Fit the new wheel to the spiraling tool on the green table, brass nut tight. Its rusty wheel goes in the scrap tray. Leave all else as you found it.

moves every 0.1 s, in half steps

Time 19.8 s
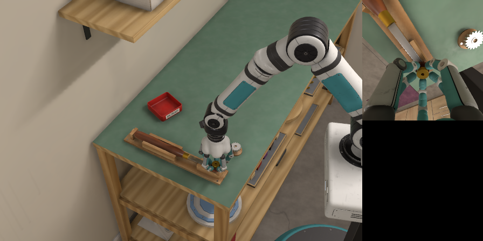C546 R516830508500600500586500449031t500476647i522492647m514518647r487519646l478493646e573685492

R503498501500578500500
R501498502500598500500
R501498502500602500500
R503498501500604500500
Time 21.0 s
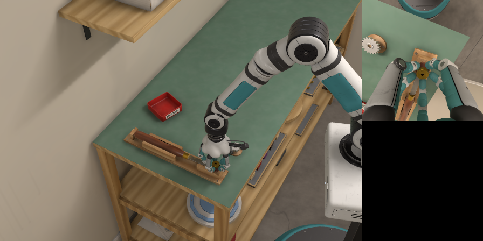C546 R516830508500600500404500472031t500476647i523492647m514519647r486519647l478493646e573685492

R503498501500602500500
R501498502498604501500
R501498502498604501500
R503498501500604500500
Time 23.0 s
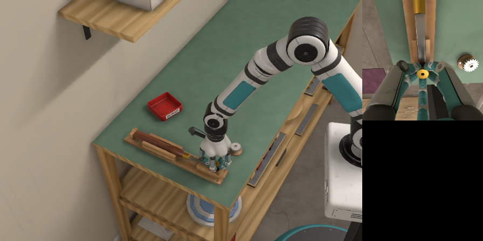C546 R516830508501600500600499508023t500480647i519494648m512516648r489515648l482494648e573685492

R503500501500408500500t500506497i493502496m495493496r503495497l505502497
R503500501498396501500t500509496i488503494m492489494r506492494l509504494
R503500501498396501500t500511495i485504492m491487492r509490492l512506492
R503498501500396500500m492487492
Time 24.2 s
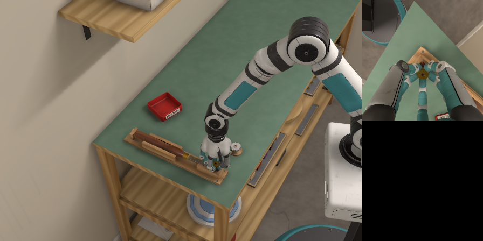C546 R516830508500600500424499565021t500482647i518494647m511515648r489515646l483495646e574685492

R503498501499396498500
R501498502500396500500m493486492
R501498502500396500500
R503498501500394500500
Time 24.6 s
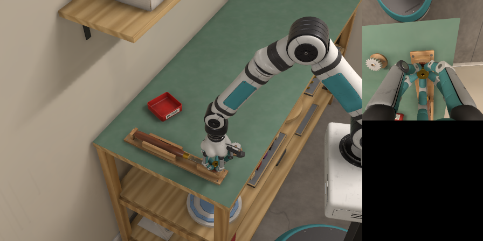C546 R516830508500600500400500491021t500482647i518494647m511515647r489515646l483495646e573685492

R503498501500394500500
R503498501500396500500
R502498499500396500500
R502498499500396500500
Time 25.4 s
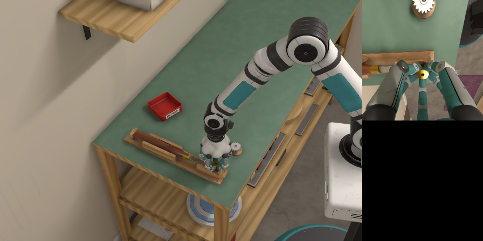C546 R516830508501600500511500401021t500482647i518494647m511514647r489515646l483495646e573685492

R503498501498396501500
R503498501498396501500t500507497i491502496m495490495r506494496l508503496
R503498501501396502500t500502499i497501499m498497499r502498499l502501499
R503498501501402502500t500499500i501500500m500501500r500501500l499500500
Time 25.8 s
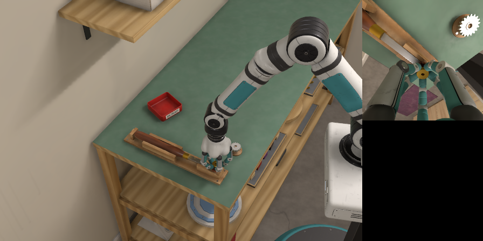C546 R516830508500600500578500438022t500481647i518494647m512515648r489515647l482494647e574685492

R501498502500440500500r499501500
R501498502500480500500t500499500m501500500l499500500
Ri501499499m501500499r500501499
Rt500497499i503498499m503502499r498503499l497499499
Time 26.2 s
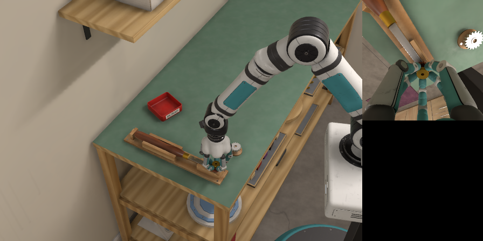C546 R516830508500600500588500452025t500479647i520494647m512516648r488517646l481494647e574685492

Rt500496500i505498500m504504499r497504500l496499500
Ri503499500m503504499
R503498501500508500500t500498500m501502500r499501501
R503498501500544500500m499500500
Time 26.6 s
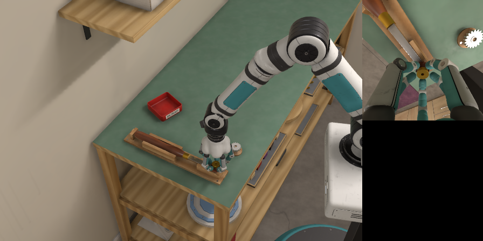C546 R516830508500600500584500446033t500476647i523492647m515520647r486520647l477493647e574685492

R503500501500582500500
R501500502498600501500
R501498502498602501500
R503498501500602500500
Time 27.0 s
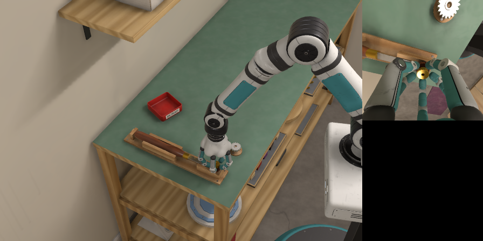C546 R516830508500600500526500403032t500476647i523492647m514519647r486520647l477493647e574685492

R503498501500604500500
R503498501500604500500
R503498501500604500500
R503498501500604500500
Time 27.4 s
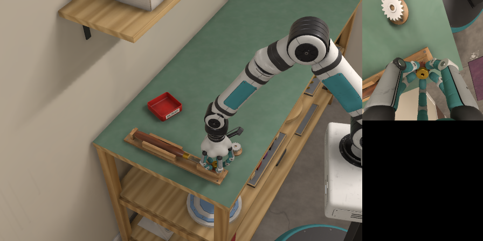C546 R516830508500600500449500414032t500476647i523492647m514519647r486520647l477493647e574685492

R501498502500602500500
R501498502500602500500
R503498501500604500500
R503498501498604501500
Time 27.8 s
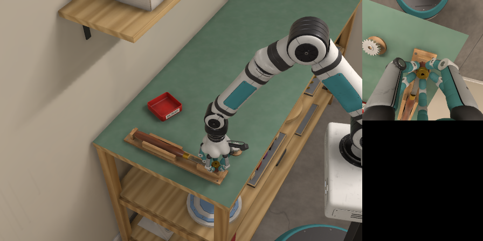C546 R516830508500600500403500475032t500476647i523492647m514519647r486520647l477493647e574685492

R503498501498604501500
R503500501500604500500
R503500501500602500500
R501498502500602500500
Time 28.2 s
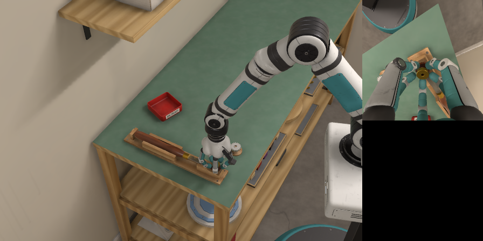C546 R516830508500600500414500551032t500476647i523492647m514519647r486520647l477493647e574685492

R501498502500604500500
R503498501500604500500
R503498501500604500500
R503498501500602500500
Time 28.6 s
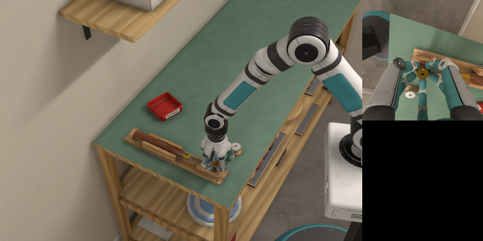C546 R516830508500600500476500597032t500476647i523492647m514519647r486520647l477493647e574685492

R503498501500602500500
R501498502501604502500
R501498502501604502500
R503498501498604501500
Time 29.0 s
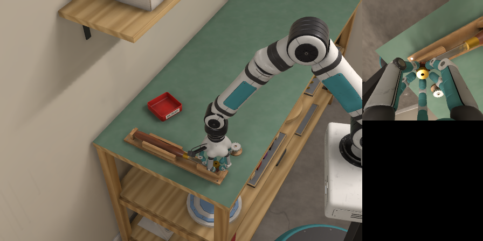C546 R516830508500600500552500586032t500476647i523492647m514519647r486520647l477493647e574685492

R503498501498604501500
R503498501500602500500t500501500i499500500m499499500r501499500l501500500
R502500499500602500500t500505500i496501500m497496500r503496500l504501500
R500500500500602500500i495502500l505502500
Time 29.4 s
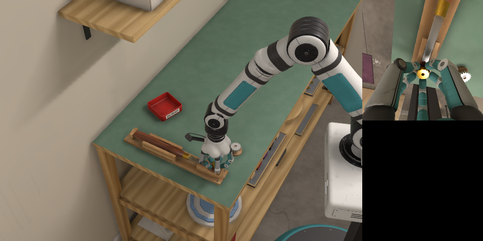C546 R516830508500600500597500524028t500478647i521493647m513517647r487518647l479493647e574685492

R501498502500578500500t500505500i495502500m497496500r503495500l505502500
R503498501500540500500t500505500i495502500m499499500r503495500l505502500
R503498501500486500500i499501500r501499500l506502500
R503498501500434500500t500503498i496502497m496496497r503496497l504501497
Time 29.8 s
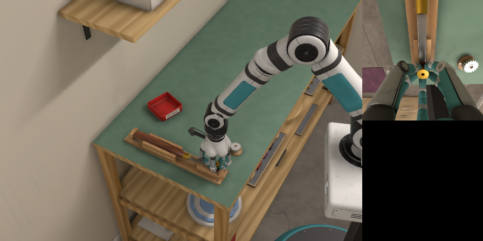C546 R516830508500600500599500512023t500481648i519494648m512517648r488516648l482494648e574685492

R503500501500404500500t500506496i491503494m493491494r506492494l508503494
R503500501500396500500t500509494i486503492m491487492r509488492l512504492
R503498501500396500500m492488493r508489493
R503496501500396500500i488503494
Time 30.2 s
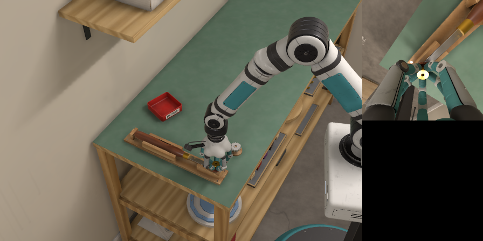C546 R516830508500600500562499578021t500482646i518494646m511515646r489515647l483494646e573685492

R503496501500396500500t500508496m493489494l511505494
R503496501500396500500r509490493
R503496501498396501500
R501496502498396501500
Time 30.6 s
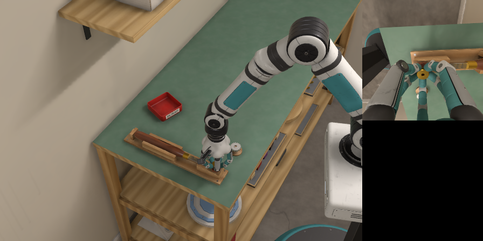C546 R516830508500600500488500599021t500482646i518494646m511515647r489515647l483495646e574685492

R501498502500396500500
R503498501500396500500
R503496501500396500500
R501496502500396500500
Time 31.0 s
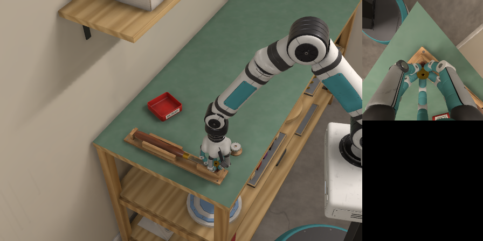C546 R516830508500600500421500561021t500482646i518494646m511515647r489515647l483495646e574685492

R503496501500396500500
R503498501500396500500
R503498501500396500500
R503498501500396500500
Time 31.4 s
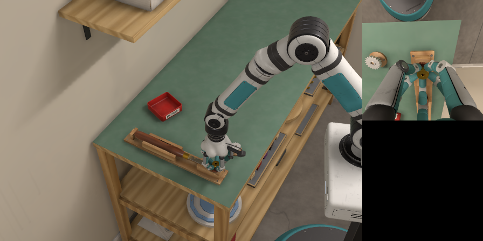C546 R516830508500600500401500487021t500482646i518494646m511515647r489515647l483495646e574685492

R503498501500394500500
R503498501500394500500
R502496499500396500500
R502496499500396500500
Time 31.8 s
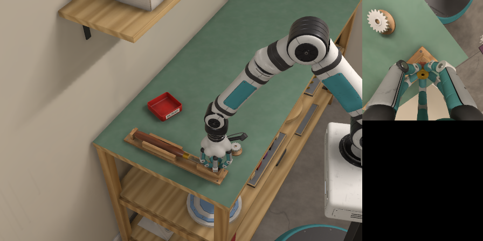C546 R516830508500600500440500420021t500482646i518494646m511515647r489515647l483495646e574685492

R503498501500396500500
R503498501500396500500
R503496501500396500500
R503496501500396500500
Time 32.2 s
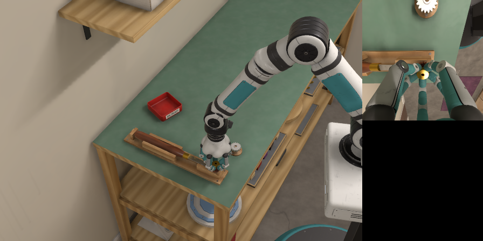C546 R516830508500600500515500401021t500482646i518494646m511515647r489515647l483494646e574685492

R503498501500396500500i488502494
R503498501500396500500t500505497i493501496m496493496r505494496l507503496
R503496501500396500500t500501500i499500500m499499500r501499500l501501500
R503496501500408500500t500499500i501500500m500501500r500501500l499500500
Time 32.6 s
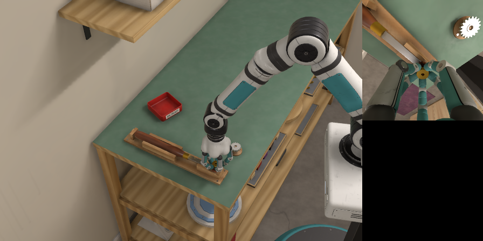C546 R516830508501600500580499440023t500481647i519493647m512515647r489515647l482494647e573685492

R503498501501448502500m500501500r500501500
Rt500500499i501500499m501501499r500501499l499500499
Rt500499499r499501499
Rt500497500i503499500m503503500r498503500l496499500
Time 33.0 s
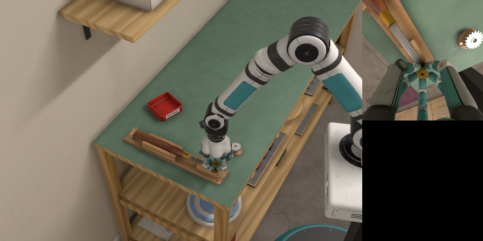C546 R516830508500600501588500452025t500479646i520493646m512517646r488516646l481494646e574685492

Rt500496500l497499500
R503498501498512501500t500498500
R503498501498552501500t500499500
R501498502500588500500l499500500
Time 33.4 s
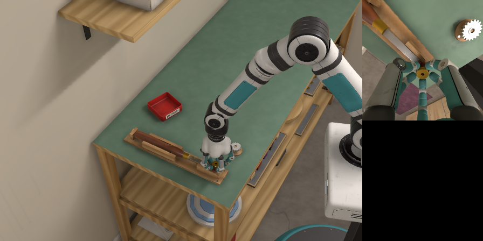C546 R516830508500600500572500431032t500476646i522493647m515519647r486519647l478493646e574684492

R501498502500602500500
R503498501500602500500
R503498501500602500500m499500500
R503498501500604500500
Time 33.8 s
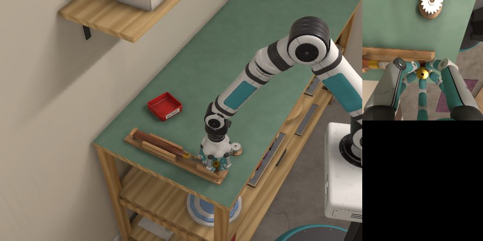C546 R516830508500600500503500400032t500476647i523493647m514520647r486519647l477493646e574684492

R501498502500604500500
R501498502500602500500
R503498501498602501500
R503498501498604501500
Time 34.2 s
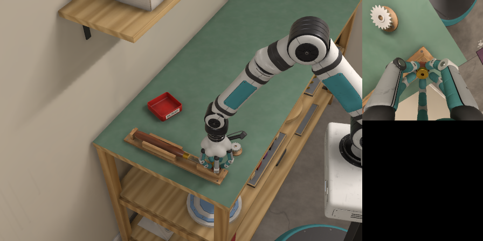C546 R516830508500600500431500428031t500476647i523493647m514520647r486519647l477493646e574684492

R503498501500604500500
R501498502500602500500
R501500502500602500500
R503500501500604500500
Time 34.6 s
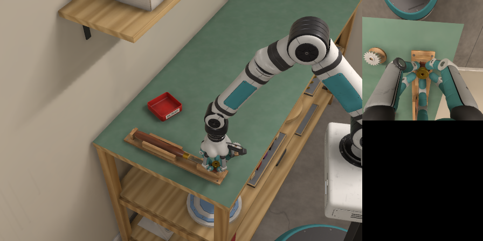C546 R516830508500600500400500498031t500476647i523493647m514520647r486519647l477493646e574684492

R503498501500604500500
R503498501500604500500
R503498501498604501500
R501498502498602501500
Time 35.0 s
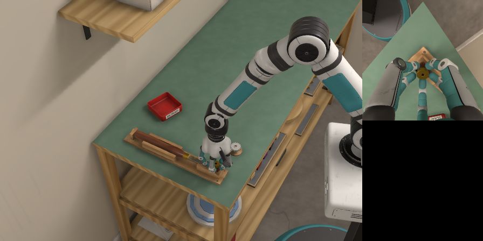C546 R516830508500600500428500570031t500476647i523493647m514520647r486519647l477493646e574684492

R501498502500602500500
R503498501500604500500
R503498501500604500500
R503498501500602500500
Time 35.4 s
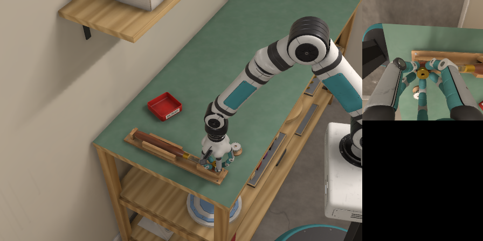C546 R516830508500600500498500600031t500476647i523493647m514520647r486519647l477493646e574684492

R503498501500602500500t500502500i498501500m499497500r502498500l501500500
R503498501500604500500t500505500i495502500m497495500r503495500l504501500
R501498502501598502500
R501498502501564502500t500505500i495501500m496495499r503495499l504501500
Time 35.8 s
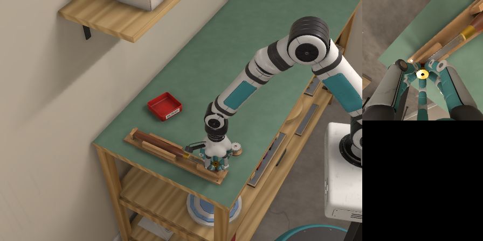C546 R516830508500600500565500576024t500480647i519494647m512516648r488516648l480493646e574684492

R503498501500520500500t500500499i500500499m499500499r501499499l504502500
R503498501500464500500t500499500l505502500
R503500501500420500500t500503499i496502498m497496498r503496498l502501499
R503498501500400500500t500507498i491503497m494491496r506492496l505502497
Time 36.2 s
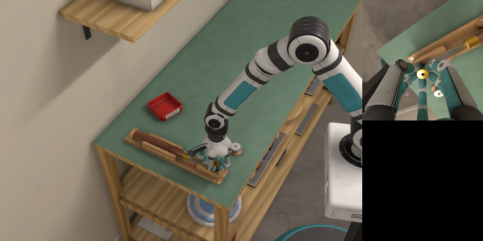C546 R516830508500600500535500594024t500480647i520494647m512516647r489516647l482494647e574684492

R501498502500398500500t500510496i486504494m491488493r508489493l510504493
R503498501500398500500t500510495i486504493m491487492r509488492l512504493
R503498501500398500500
R503498501500398500500m492488493r509489493l511504494
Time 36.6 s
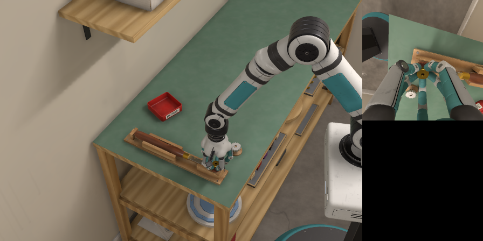C546 R516830508500600500460499591021t500481647i518495647m511515647r489515647l483494646e574684492

R503498501500398500500
R503498501500398500500
R503498501500398500500
R503498501500398500500
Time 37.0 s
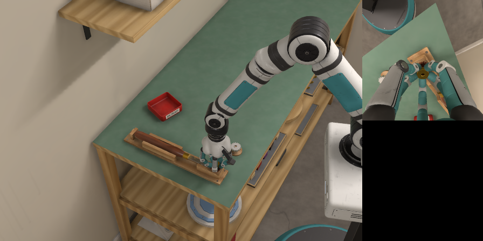C546 R516830508499600500407499537021t500482647i518495647m511515647r489515647l483494646e574684492

R503498501500398500500
R503498501500398500500
R503498501500398500500
R503498501502398499500
